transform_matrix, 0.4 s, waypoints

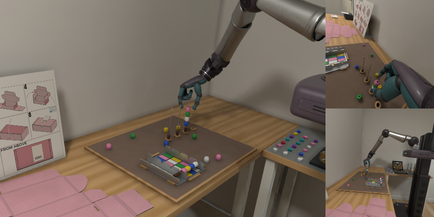R 622 -42 135, -22 25 -94, 75 66 0, 22, tips 15 21 124, 15 72 125, 6 43 70, -10 40 63, -22 39 55. Base. Camera -160 971 593, 63 -69 -35, -71 -69 9
matrix: -0.623 0.751 -0.216 0.622 0.708 0.660 0.252 -0.042 0.332 0.004 -0.943 0.135; gripper: 0.022; thumb: 0.015 0.021 0.124; index: 0.015 0.072 0.125; middle: 0.006 0.043 0.070; ring: -0.010 0.040 0.063; little: -0.022 0.039 0.055
base: 0.000 0.000 0.000

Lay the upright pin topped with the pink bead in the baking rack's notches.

matrix: -0.794 0.603 0.073 0.611 0.601 0.797 -0.049 -0.042 -0.088 0.005 -0.996 0.150; gripper: 0.020; thumb: 0.015 0.022 0.124; middle: 0.006 0.043 0.073; ring: -0.010 0.040 0.066; little: -0.022 0.040 0.059
